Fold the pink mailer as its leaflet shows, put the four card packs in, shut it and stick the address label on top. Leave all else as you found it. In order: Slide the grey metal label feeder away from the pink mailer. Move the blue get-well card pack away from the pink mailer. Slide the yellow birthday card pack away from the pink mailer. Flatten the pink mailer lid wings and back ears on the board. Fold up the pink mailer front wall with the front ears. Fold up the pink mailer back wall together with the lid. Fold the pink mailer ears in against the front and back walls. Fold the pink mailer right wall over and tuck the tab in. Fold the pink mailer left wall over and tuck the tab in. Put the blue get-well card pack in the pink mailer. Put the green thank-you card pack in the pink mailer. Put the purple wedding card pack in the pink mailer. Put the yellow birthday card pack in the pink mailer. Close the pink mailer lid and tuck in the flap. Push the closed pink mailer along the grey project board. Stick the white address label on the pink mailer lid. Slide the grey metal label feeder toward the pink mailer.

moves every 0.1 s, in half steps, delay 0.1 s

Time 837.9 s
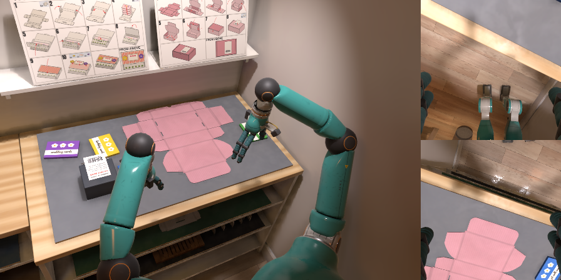C544 R557688442500600499435499424126t500425646i512574647m488574647e623662431 L474708395500600500565500576126t500575645i512426647m488426647e471683328

hold
R500496500 L500496500
R502484499e501486497 L502484499e504486498
R501468497e502468495 L502468499e505470497
R501456497501500502500e503456492 L502454499501500502500e510456498
R502448499e498454490 L502448499e513452500
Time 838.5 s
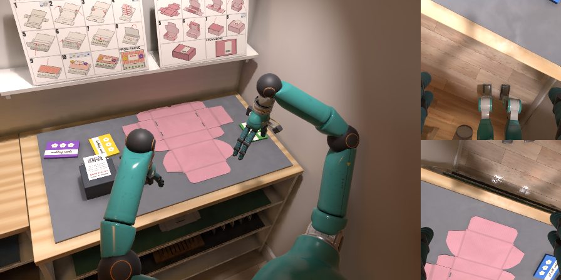C544 R557683442500600499435499424126t500425646i512574647m488574647e623659431 L474703395500600501565500576126t500575645i512426647m488426647e471680328

R503450501e498456490 L500450500e512454501
R500454500e496456491 L500452500e511456499
R500458500e498458492 L500456500e509458500
R500458500e498458492 L500458500e508458498
R500460500e499458494 L500460500e508460498
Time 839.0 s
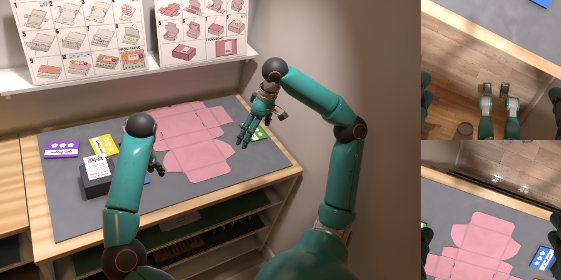C544 R557670442499600500435499424126t500425646i512574647m488574647e623647428 L474689395499600501565500576126t500575645i512426647m488426647e475667328

R500458500e498460496 L498460501e508460498
R500458500e499462498 L498460501e508458498
R500460500e497462499 L500460500e508458498
R498462501e497464499 L500462500e509460500
R498468501e499466503 L498470501e506466499
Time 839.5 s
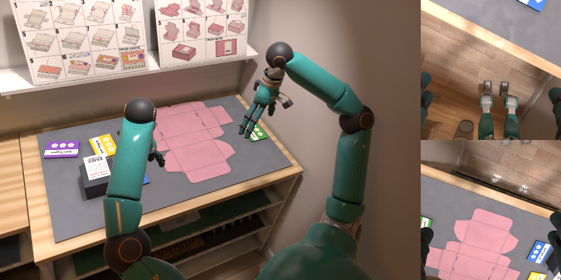C544 R557659442499600500435499424126t500425646i512574647m488574647e623636427 L474678395499600501565500576126t500575645i512426647m488426647e477656328

R497482504e503472505 L498482501e501474497
R497496504499500498500 L499498503499500498500
hold
hold
hold
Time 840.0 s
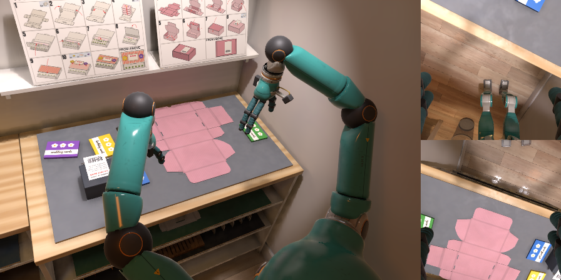C544 R557656443500600499435500424126t500425646i512574647m488574647e622630428 L474676395500600500565500576126t500575645i512426647m488426647e478651328

hold
hold
R500500500
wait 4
B501501499
B507504494
B517509485
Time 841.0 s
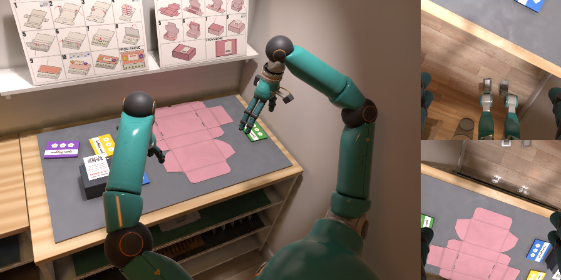C544 R557656443500600499435499424126t500425646i512574647m488574647e622630428 L474676395500600500566500576126t500575645i512426647m488426647e478651329

L494502501 B528515475
B538520467
B547524460
B553526455
B556528451
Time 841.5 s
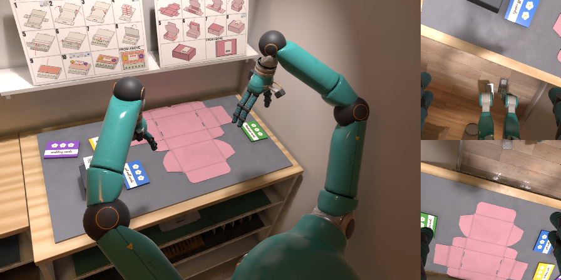C544 R552655450500600499428499431126t500425646i512574647m488574647e615630429 L464675411500600500573500569126t500575645i512426647m488426647e461651345

B558529450
B558529450
B556527452
B551525455
B544522461
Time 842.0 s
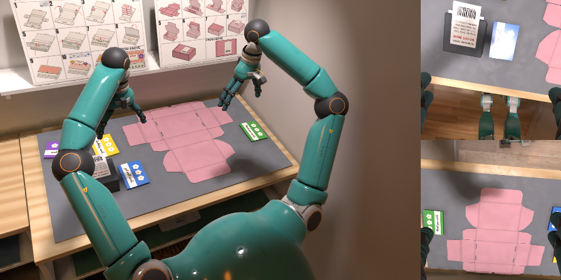C544 R543656466500600499416500446126t500425646i512574647m488574647e602630434 L450676444500600500584500554126t500575645i512426647m488426647e436651379

B535519469
B526514477
B515508486
hold
hold
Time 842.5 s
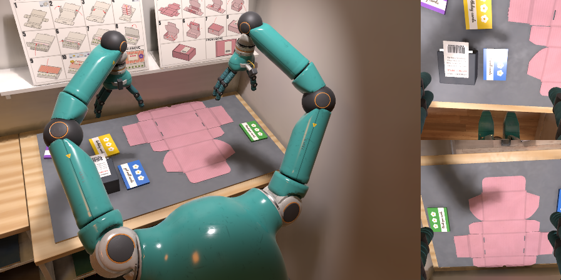C544 R540656476500600499411500455126t500425646i512574647m488574647e595630437 L445676464500600500589500545126t500575645i512426647m488426647e424651401

hold
hold
hold
hold
hold
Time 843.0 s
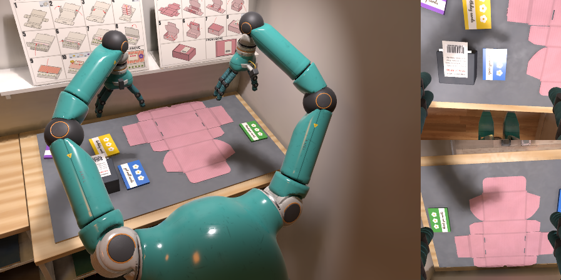C544 R541656476500600499411500455126t500425646i512574647m488574647e595630437 L446676464500600500589500545126t500575645i512426647m488426647e424651400

hold
Lt500503499i500497499m500497499
Lt500511494i500489495m500489495
Lt500520487i500479488m500479488
Lt500523482i500476484m500476484
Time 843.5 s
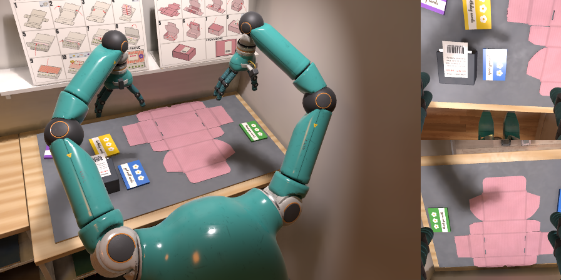C544 R541656476500600499411500455126t500425646i512574647m488574647e595630437 L446676464500600500589500545126t500578644i512423646m488423646e424651401

Lt500519484i500481486m500481486
Lt500510490
Lt500504496
hold
Lt500499501i500502501m500502501
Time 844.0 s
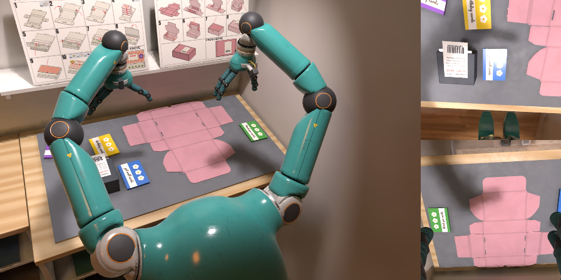C544 R541656476500600499411500455126t500425646i512574647m488574647e595630437 L446675464500600500589500545126t500602626i512398629m488398629e424651401

L490520487t500490509i500511507m500511507e476500482
L477548469t500488510i500513508m500513508e446500457
L465564459t500488510i500513508m500513508e437496441
L463568455t500489508i500511507m500511507e440504442
L466568456t500494504i500503502m500503502e443518449
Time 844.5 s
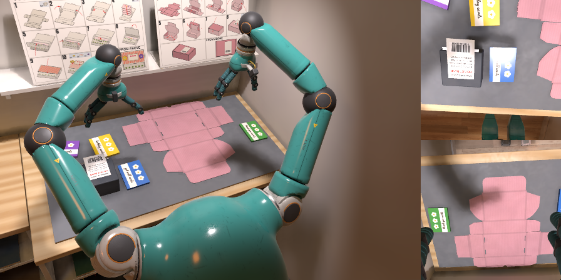C544 R540656476500600499411500455126t500425646i512574647m488574647e595630437 L440686457499600500589500545126t500590636i512412637m488412637e415651393

L467568458t500499500
L467566458t500497502i500502501m500502501
L466568456t500486506i500511505m500511505
L466568456500502500500t500474510i500521508m500521508
L467572458t500501500i500500501m500500501
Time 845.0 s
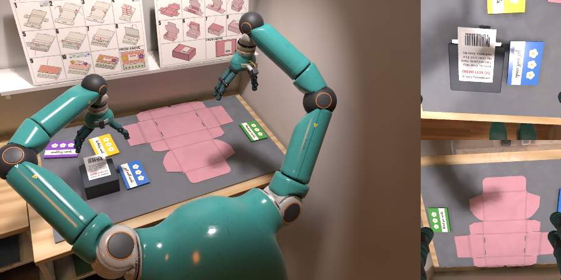C544 R541656476500600499411499455126t500425646i512574647m488574647e595630437 L431705446500600500590500545126t500579642i512419642m488419642e401657380

L473584466t500506499i500497500m500497500
L483594477t500515494i500490496m500490496
L492570488t500506497
L498530496t500503498
L500504500
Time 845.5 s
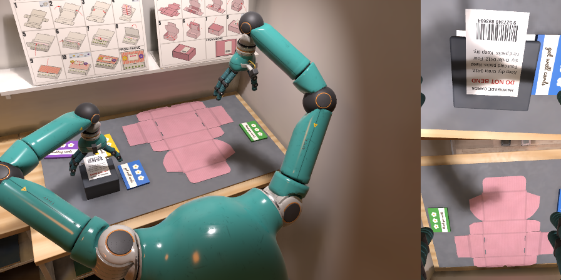C544 R540656476500600499411499455126t500425646i512574647m488574647e595630437 L426724439500600500590500544126t500583641i512418642m488418642e394666372

Li500499500m500499500
L500500500t500497502i500499500m500499500
L501524502t500496502
L502554504t500490505i500504502m500504502
L501566502t500496503i500505503m500505503
L503560501
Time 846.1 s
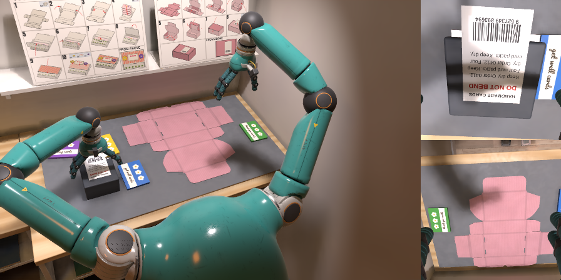C544 R541655476500600499411500455126t500425646i512574647m488574647e595630437 L426730439500600500590500544126t500580642i512417641m488417641e393669372

L502552499t500500501i500503502m500503502
L500546500t500501499i500501501m500501501
L498530501t500495501i500503501m500503501
L496516497i500503501m500503501
hold
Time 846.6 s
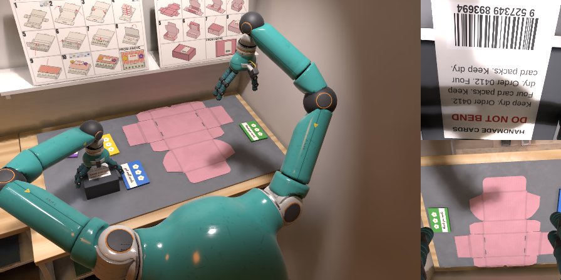C544 R541655476500600499411499455126t500425646i512574647m488574647e595630437 L427742440500600501590499544126t500580643i512421644m488421644e393674373

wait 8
L500504500
L500500500
L498498490
L492500479
L486500465
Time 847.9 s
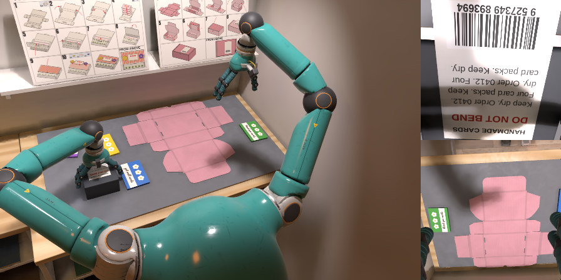C544 R541656476500600499411500455126t500425646i512574647m488574647e595630437 L427742440500600501590500544126t500577643i512423644m488423644e393674373

L479502450
L472504440t500493504
L475504456
L481504478
hold
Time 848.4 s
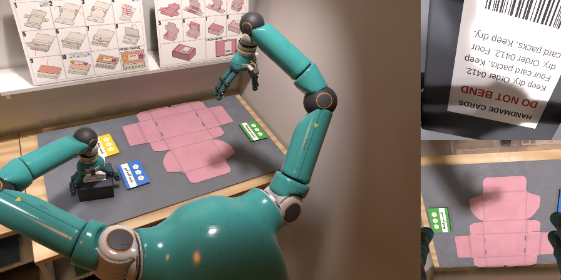C544 R541655476500600499411499455126t500425646i512574647m488574647e595630437 L425741430500600501590500544126t500583641i512424645m488424645e390673364

L498500501500500500500
hold
hold
Lt500493503m500503501
Lm500504502
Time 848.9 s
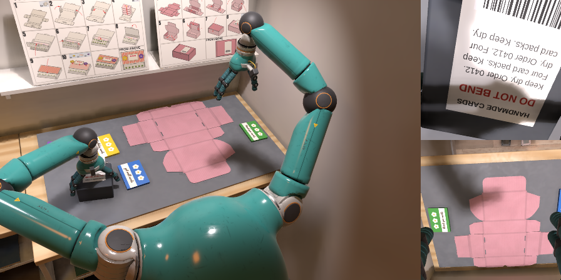C544 R541656476500600499411499455126t500425646i512574647m488574647e595630437 L425741430500600501590499543126t500581642i512424645m488423644e390673364

Lt500494503
L492506502
L489510510497498499500
L481510493
L472508464
L466508441m500503501
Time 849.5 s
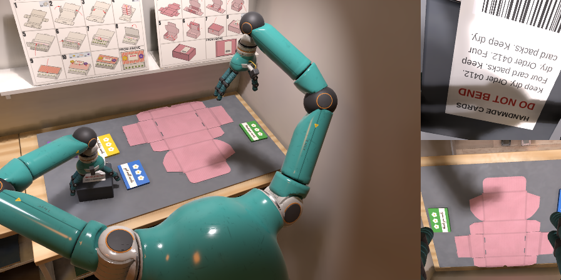C544 R541655476500600499411499455126t500425646i512574647m488574647e595630437 L425741431501600501590499543126t500583641i512424645m488423645e390674364

L462506429496498502500t500488506m500501500
L464506424
L462508425
L464508428
L462508429
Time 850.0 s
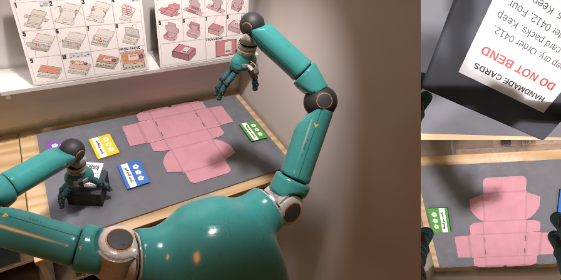C544 R541656476500600499411499455126t500425646i512574647m488574647e595630437 L419741415501600501590499544126t500586639i512424645m488425645e387672348

L462508429
L463508431
L468506436
L471506443
L480502457t500488505i500505503m500504503
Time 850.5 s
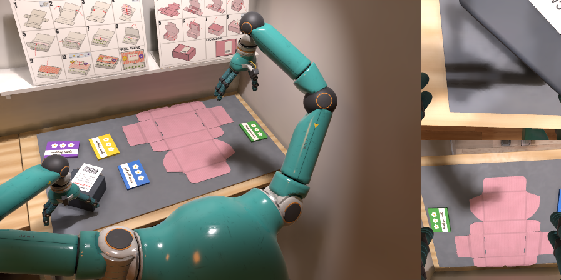C544 R541656476500600499411499455126t500425646i512574647m488574647e595630437 L412742398500600500590500544126t500580643i512424645m488425645e388669329

L487500468t500491503i500507503m500506503
L494498483t500500499i500508501m500508501
Lt500499499i500505500m500505500
L499500498t500517492i500485493m500485493
Lt500516492i500482492m500482492
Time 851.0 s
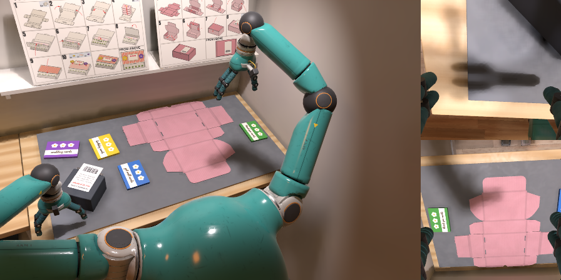C544 R541655476500600499411499455126t500425646i512574647m488574647e595630437 L408742391500600500590500544120t500570646i512433647m488433647e390667321

L500500500i500484493
hold
hold
Lt500501500i500499500m500499500
hold
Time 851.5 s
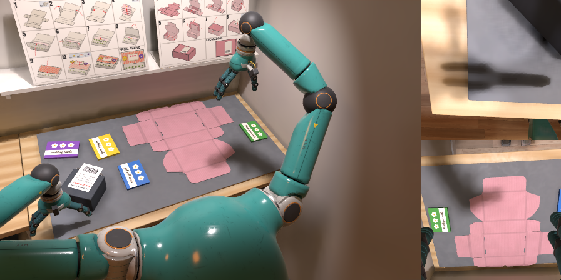C544 R541655476500600499411500455126t500425646i512574647m488574647e595630437 L408742391500600500590500544126t500586638i512415640m488415639e390667321

hold
L500474500
L500436500
L500412500
L500410500
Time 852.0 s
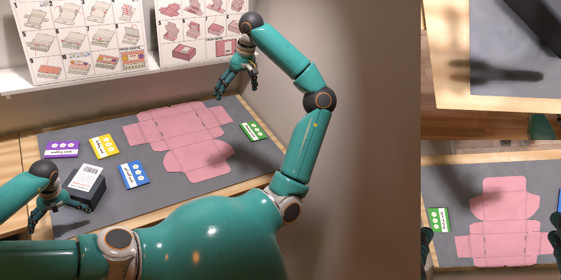C544 R541656476500600499411500455126t500425646i512574647m488574647e595630437 L408736391500600500590500544126t500587639i512414640m488415640e391666319

L500438500
L500474500
hold
hold
L508506545500524500500t500497502i500503502m500502501
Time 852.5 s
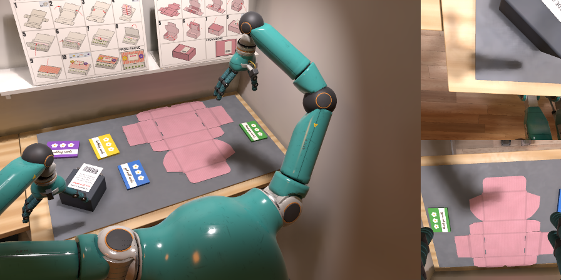C544 R541656476500600499411500455126t500425646i512574647m488574647e595630437 L408722391500600500590500544126t500587639i512414640m488415640e392665318

L515510588500550500500i500504502e477504597
L518512609500560500500t500490505i500509504m500507504e479508616
L517508607500560500500t500497502i500503502m500502501e489510613
L519510602500558500500t500492504i500506503m500506503
L516508596502554499500t500503498i500497499m500499500
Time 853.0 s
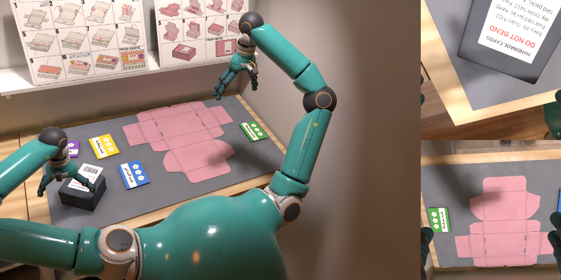C544 R541656476500600499411500455126t500425646i512574647m488574647e595630437 L412724412500600499600500505126t500580642i512421643m488419642e388667341

L511506561502534499500t500503498i500498499
hold
L500498500
hold
L500504500m500501500
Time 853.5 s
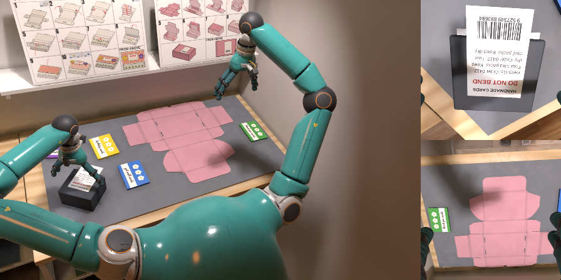C544 R541655476500600499411500455126t500425646i512574647m488574647e595630437 L414725425500600500598500479126t500583641i512419642m488418642e388669355

L503522501t500495503i500504502m500505502
L504538500t500497502i500503502m500504502
L502544499t500496503i500505503m500504503
L500540500t500497502i500504503
L500538500t500497502m500503502
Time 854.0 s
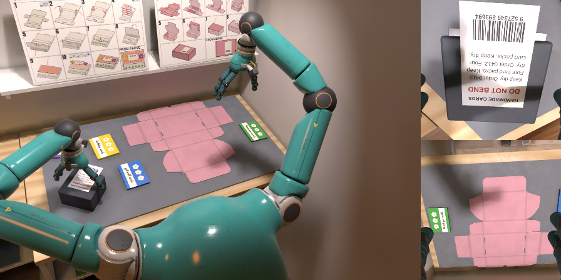C544 R541656476500600499411500455126t500425646i512574647m488574647e595630437 L415732425500600500598500479126t500580643i512421644m488422644e388671356

L502532499t500494502i500506502m500505502
L500518500t500485505i500513504m500513504
Lt500499500i500501500m500501500
Lt500502500i500497499
Lt500504499i500497499m500501499
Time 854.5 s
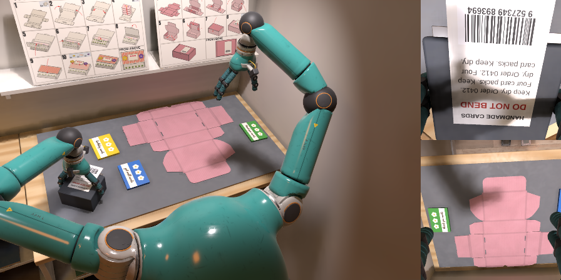C544 R541655476500600499411499455126t500425646i512574647m488574647e595630437 L415738425501600500598499479124t500573646i512431648m488431648e388673356

L497502499i500499500m500512500
hold
Lt500496502m500507500
Lt500484506i500510503m500504502
Lt500470508i500520505m500514504
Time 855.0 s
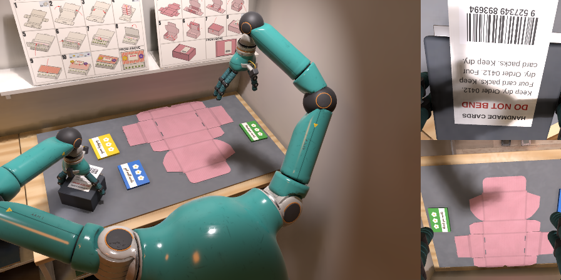C544 R541656476500600499411500455126t500425646i512574647m488574647e595630437 L415738425501600500598499480126t500578644i512427647m488437647e388673356

Lt500460507i500528505m500524504
Lt500464506m500528504
Lt500466504i500524503m500530502
Lt500468504i500524503m500531502
hold
hold
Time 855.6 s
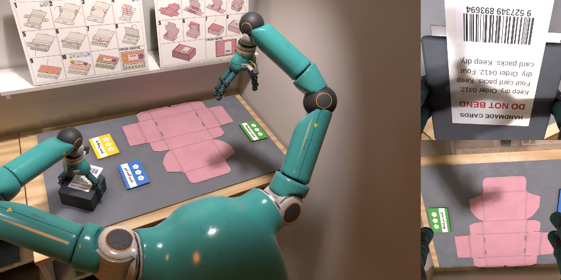C544 R541656476500600499411499455126t500425646i512574647m488574647e595630437 L415738425500600500598500479116t500569646i512436649m488436648e388673356

L494498496500498500500
L493494490500494500500
L491494480500488500500
L491494471499484498500
L494494468499484498500
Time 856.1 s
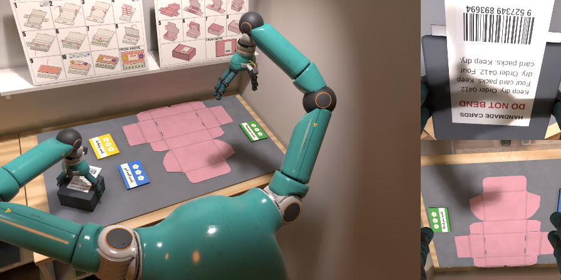C544 R541656476500600499411499455126t500425646i512574647m488574647e595630437 L414738424500600500599500485116t500569646i512435649m488436647e387673354

L494494469500486500500
L497494479
L499494487500496500500
hold
hold
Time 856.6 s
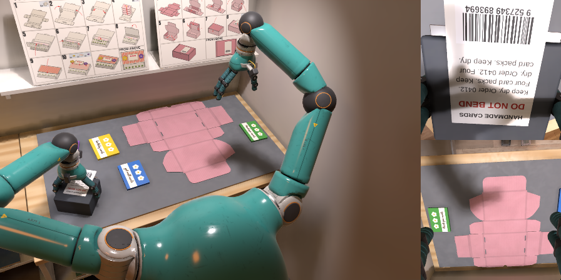C544 R540656476500600499411499455126t500425646i512574647m488574647e595630437 L413738419500600500600500492116t500568646i512435648m488436647e387672350

L499494487500494500500t500470505i500525504m500532503
L496494478500490500500
L495494467500484500500
L493494457500478500500
L492494451500474500500
L492494446500472500500
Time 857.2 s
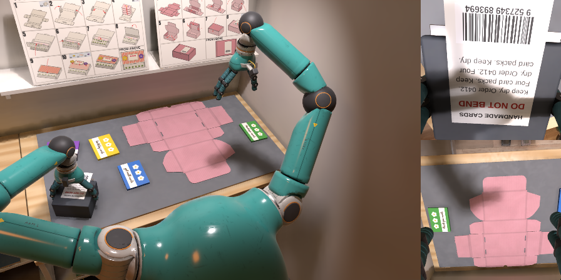C544 R540656476500600499411499455126t500425646i512574647m488574647e595630437 L412738414500600500600500503116t500569646i512435648m488436647e387672344

L491494444500472500500
L491494443500472500500
L489494443500472500500
L490494445500472500500
L491494449500474500500
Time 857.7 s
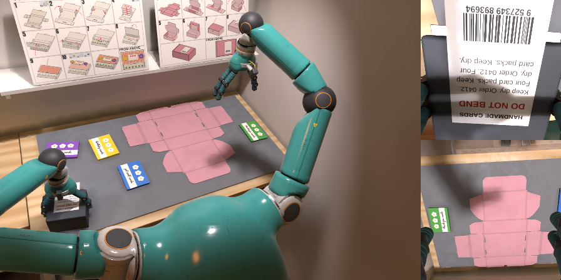C544 R540656476500600499411499455126t500425646i512574647m488574647e595630437 L410738401500600500596500528116t500569646i512435649m488436648e388669330

L492494455500476500500
L494494463500482500500
L496494473500488500500
L499498483
L501500488499496498500
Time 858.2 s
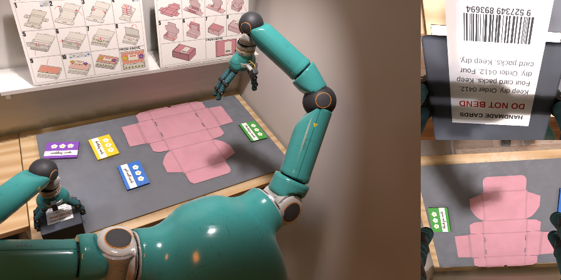C544 R540656476500600499411499455126t500425646i512574647m488574647e595630437 L408738392500600500589500545116t500569646i512435649m488436648e391667320

hold
hold
Lt500485504i500513503m500516503
Lt500499500i500500501m500500501
Lt500501500i500499500m500498500
Lt500502500i500498500m500497500
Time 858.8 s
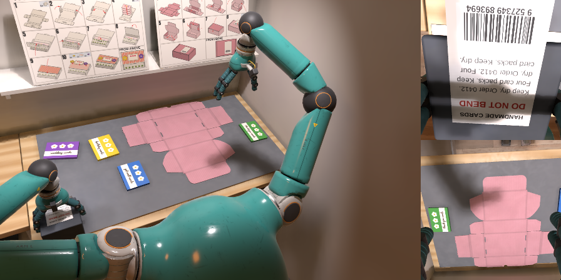C544 R541656476500600499411500455126t500425646i512574647m488574647e595630437 L408738392500600500589500546120t500571645i512434648m488435648e391667320

L501502493500500500500t500502501i500497500m500497500
Lt500505499i500491497m500490498
Lt500505498i500488495m500491497
Lt500504498i500492496m500492497
Li500496498
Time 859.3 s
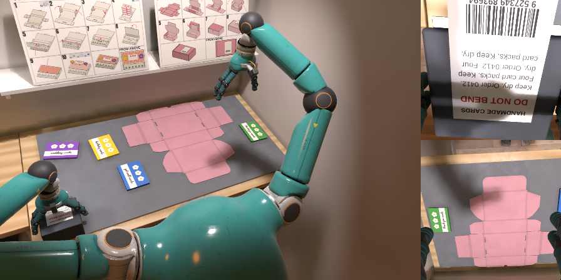C544 R541656476500600499411500455126t500425646i512574647m488574647e595630437 L408739391500600500589500546126t500579643i512424645m488425646e391667319

Lt500501500
L501498502t500499500
hold
hold
hold
L500480500t500503499i500497498m500497498
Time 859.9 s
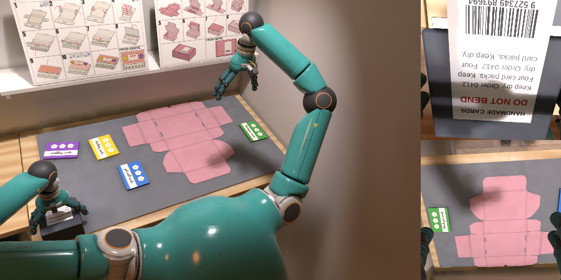C544 R541656476500600499411500455126t500425646i512574647m488574647e595630437 L408738391500600500589500546126t500579643i512422644m488422644e391667319

L500446500
L498422501
L498414501m500498499
L500432500
L500468500
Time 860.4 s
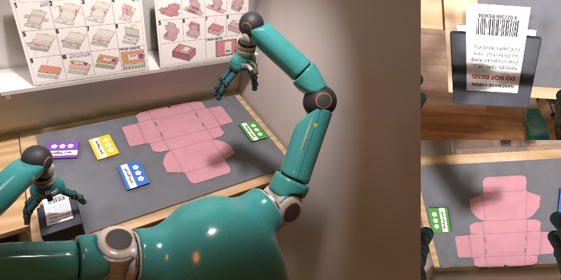C544 R541655476500600499411500455126t500425646i512574647m488574647e595630437 L408722391500600500589500546126t500582642i512419642m488419643e392665318

hold
hold
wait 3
R501500502503498501500
R501498502505498502500
R504498503509498500500
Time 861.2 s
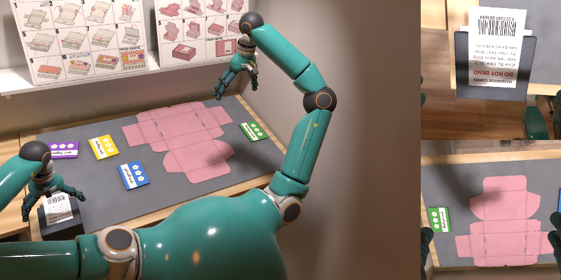C544 R541656476500600500411500454126t500425646i512574647m488574647e596630437 L408720391500600500589500546126t500582642i512419642m488419642e392664318

R504498505512496501500
R504498505514494502500e518496487
R507498506516492501500
R508498507519490502500e523496483
R506496508521488503500e526498481
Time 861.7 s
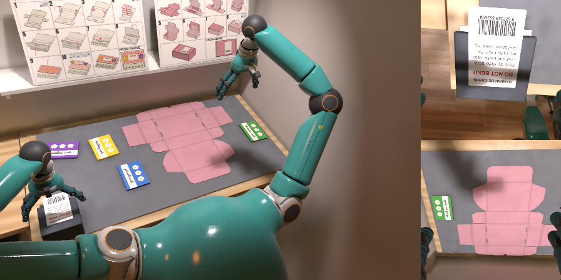C544 R542655477498599511413504451126t500425646i512574647m488574647e600630435 L408720391500600500589500546126t500582642i512419642m488419642e392664318

R506496508523486502500e529500482
R506496508528486502500e532502483
R504496509529484502500e535504481
R502494508529480502500e537506480
R499494507532476503500e539510479
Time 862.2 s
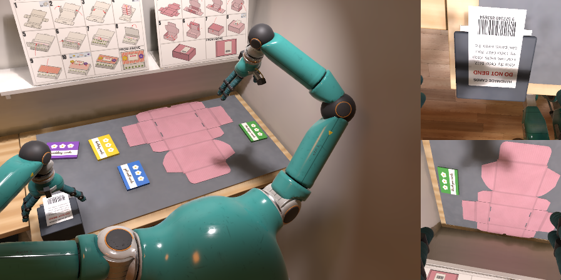C544 R543654480493594533420515442126t500425646i512574647m488574647e608630430 L408720391500600500589500546126t500582642i512419642m488419642e392664318

R495494504534474502500e542514480
R492494502536472501500e542518482
R488494497538468502500e543520484
R480496490540466501500e544526486
R472494482542462500500e541528489
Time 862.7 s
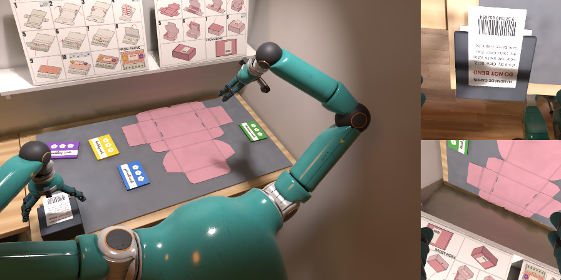C544 R541652482480579558436534431126t500425646i512574647m488574647e619634425 L408720391500600500589500546126t500582642i512419642m488419642e392664318

R466496474542458500500e539532493
R459492469545456501500e539534497
R455474488548458513500e535542508
R457442522546466532500e531548519
R466420545542472542500e524550527
